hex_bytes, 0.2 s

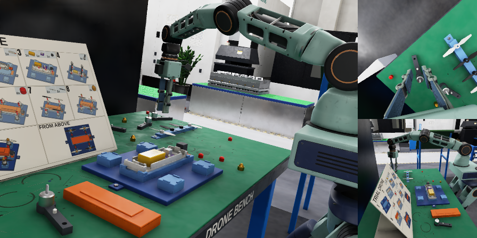R -31 233 1286, 0 100 -1, 54 0 -84, 31. Base. Camera 287, 3 21 98, 99 -13 0

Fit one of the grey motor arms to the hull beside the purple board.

8177FB8BF80B809801C5F800800800
